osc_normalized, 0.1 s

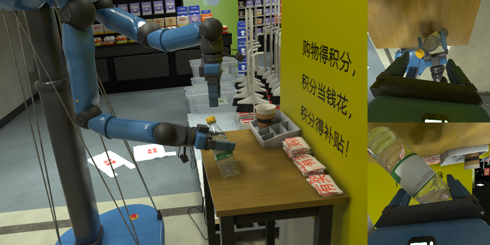R 526 -311 112, 93 18 -31, -20 98 -1, 88. L 498 -301 269, 0 0 -100, -23 -97 0, 94. Camera 359 -1383 596, 2 94 -35, 99 -6 -9

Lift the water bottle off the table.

[0.017, -0.053, -0.005, -0.010, 0.005, 0.000, -0.85, -0.001, -0.005, 0.000, 0.000, 0.000, 0.000, -0.99]
